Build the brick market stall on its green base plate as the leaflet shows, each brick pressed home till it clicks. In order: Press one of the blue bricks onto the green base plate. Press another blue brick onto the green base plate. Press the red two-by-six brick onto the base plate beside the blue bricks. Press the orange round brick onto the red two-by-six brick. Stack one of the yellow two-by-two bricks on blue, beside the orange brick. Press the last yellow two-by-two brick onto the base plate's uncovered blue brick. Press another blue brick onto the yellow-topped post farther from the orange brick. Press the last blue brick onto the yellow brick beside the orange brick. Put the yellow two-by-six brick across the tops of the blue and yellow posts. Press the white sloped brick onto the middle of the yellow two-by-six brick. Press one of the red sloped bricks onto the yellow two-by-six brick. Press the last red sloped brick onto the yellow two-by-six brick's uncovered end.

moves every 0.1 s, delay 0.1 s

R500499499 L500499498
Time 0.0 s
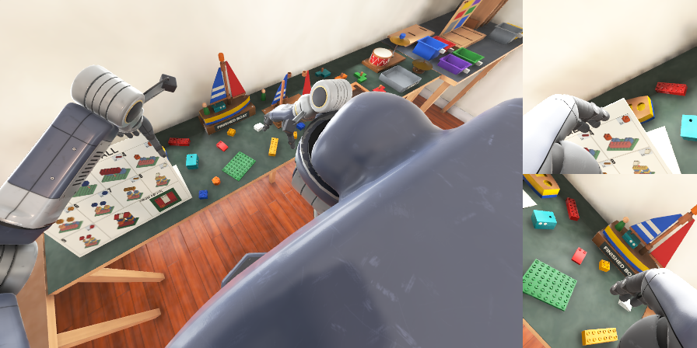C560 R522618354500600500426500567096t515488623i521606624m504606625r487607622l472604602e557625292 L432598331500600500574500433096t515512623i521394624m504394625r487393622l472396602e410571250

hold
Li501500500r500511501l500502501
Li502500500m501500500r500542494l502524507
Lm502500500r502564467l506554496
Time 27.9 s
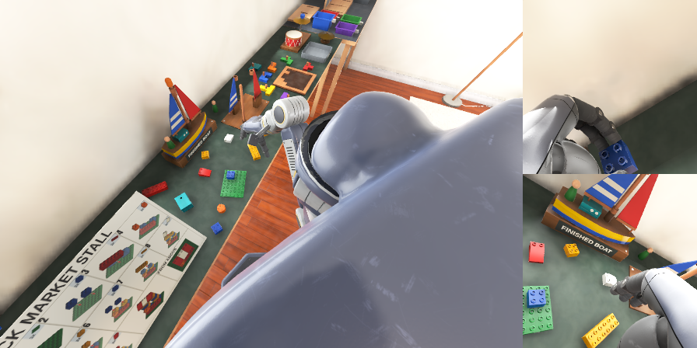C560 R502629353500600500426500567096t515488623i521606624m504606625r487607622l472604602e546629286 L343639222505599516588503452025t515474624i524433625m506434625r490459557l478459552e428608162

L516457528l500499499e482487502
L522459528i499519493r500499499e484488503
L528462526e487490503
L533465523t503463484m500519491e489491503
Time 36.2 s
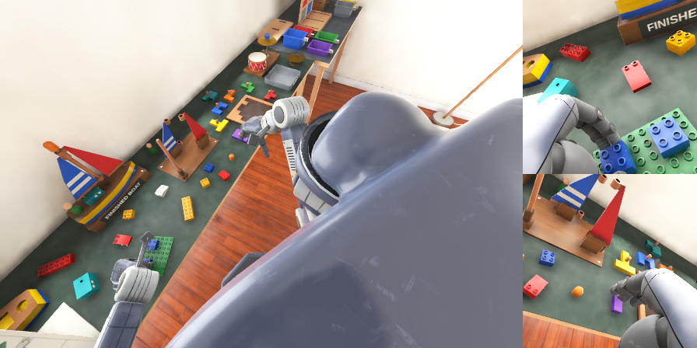C560 R501629353500600500426500567096t515488623i521606624m504606625r487607622l472604602e545629286 L410672261499598518600502496025t514474624i523434625m507434625r490457556l478458551e433616171

L500500500
L500498500
hold
L501498499500501500500
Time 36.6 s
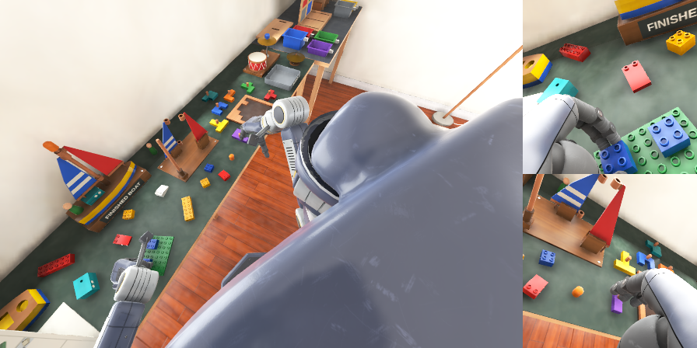C560 R501629353500600500426500567096t515488623i521606624m504606625r487607622l472604602e546629286 L410671261499598518600502496025t515474624i523434625m507434625r490457556l478458551e433616171

L501501498
L500505498
L500509499
L500512499
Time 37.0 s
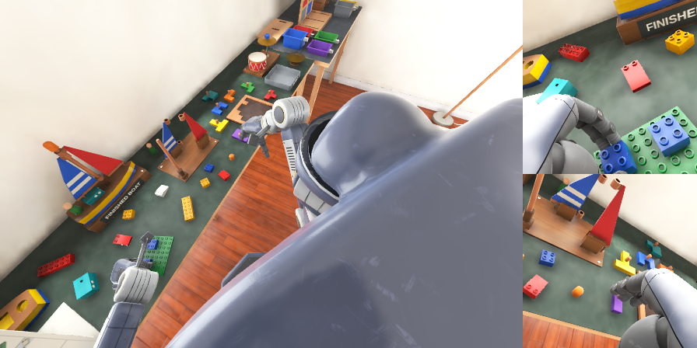C560 R501629353500600500426500567096t515488623i521606624m504606625r487607622l472604602e545629286 L410672261499598518600502495025t515474624i523434625m507434625r490457556l478458551e433616171

L500510499
hold
Lt504463484m498519492
hold
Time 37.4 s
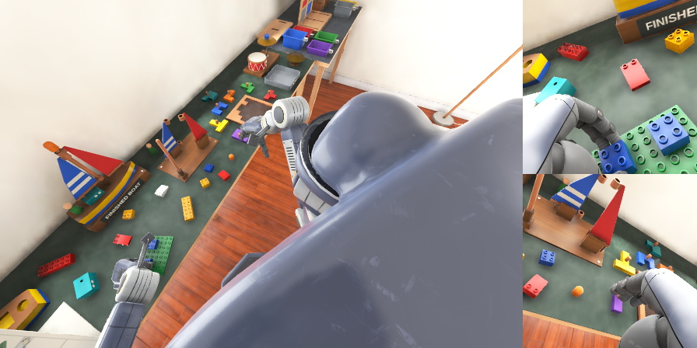C560 R501629353500600500426500567096t515488623i521606624m504606625r487607622l472604602e545629286 L409673261499598519600502495025t515474624i523434625m507434625r490457556l478458551e432616171

L500508499t504462484
L500504499
L500500499t503470489i499515496m500515494
L500500499t501489498i500505499m500506499
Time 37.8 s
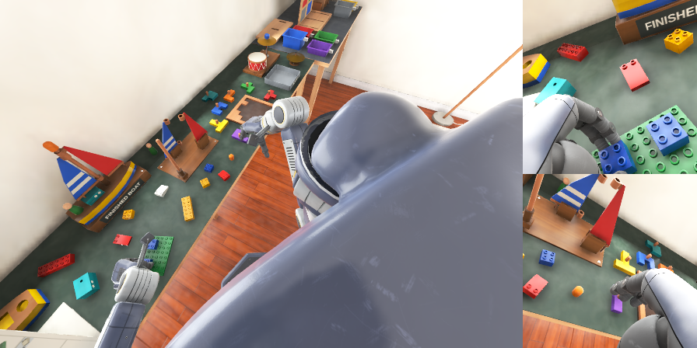C560 R501629353500600500426500567096t515488623i521606624m504606625r487607622l472604602e545629286 L410673261499598518600502495025t515474624i523434625m505434625r490457556l478458551e432616171

R500499499 Lt500501500i500499500m500499500
Lt500502500i499498500m500498500
Lt500502500i499497500m500497500
Lt500503500i500496500m500496500
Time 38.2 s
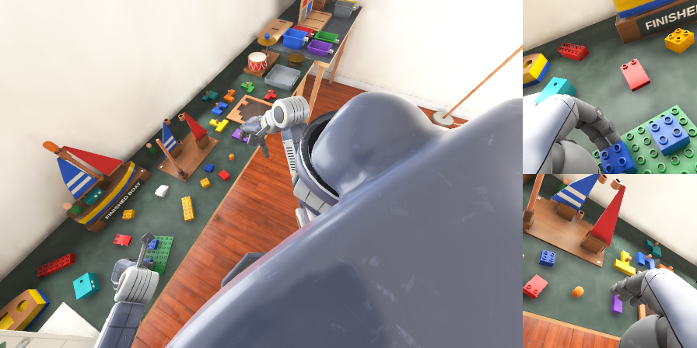C560 R501629353500600500426500567096t515488623i521606624m504606625r487607622l472604602e545629286 L410673261499598518600502495030t515477624i523432625m506432625r490457556l478458551e433616171

Lt500507500i500492500m500492500r500502503l500502504
Lt500505500i501495500m500490500r500501503l500501503
Lm501491500r500502506l501502506
Lt501500500l501500503
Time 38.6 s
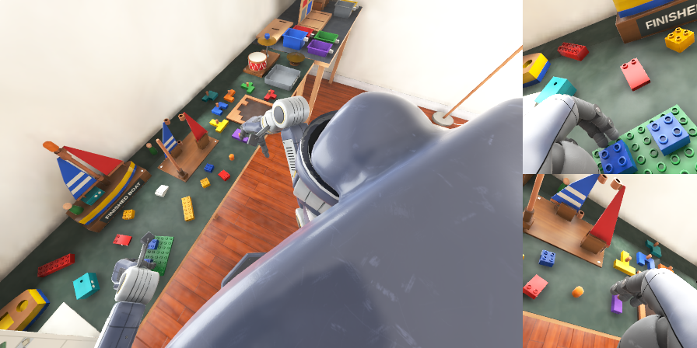C560 R501629353500600500426500567096t515488623i521606624m504606625r487607622l472604602e546629286 L410673260499598518600502495043t515482624i523425625m506424625r490458559l478460554e433616171

L501498499m501501500l500500503
L501491499t500499500m500503500r500500502l500500502
L498483499t500505500i500494500m500498500r500500502
L487481500t500513500i500486500m500488500r500500502
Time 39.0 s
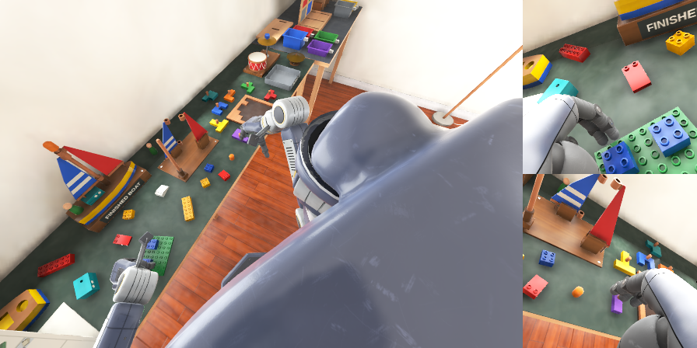C560 R501629353500600500426500567096t515488623i521606624m504606625r487607622l472604602e546629286 L410670260499598518600502495043t515482624i524425625m507423625r490459563l478460558e433616171

L475483502t500521500i500478500m500480500r500500502l501500501
L464485502t500524499i500476499m500475500
L456487501t500519499i500483499
L453489501r500501501l500501501
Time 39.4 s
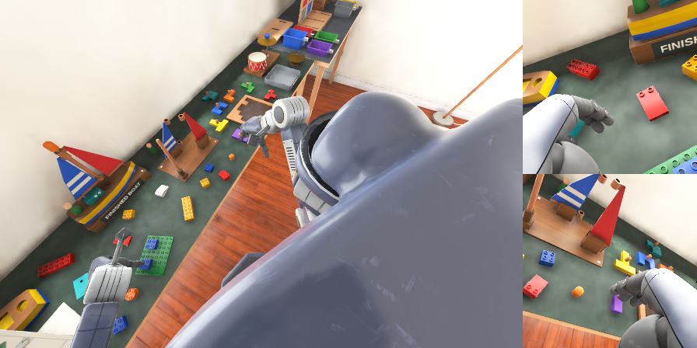C560 R501629353500600500426500567096t515488623i521606624m504606625r487607622l472604602e545629286 L397663261500598518600501495091t515505624i524400625m507400626r490459565l479460559e431615171

L452490501i500497499e481490505
L452491500500499501500m500499500e478487507
L452492500499497501500e477488510
L452494499497490500500e476489520
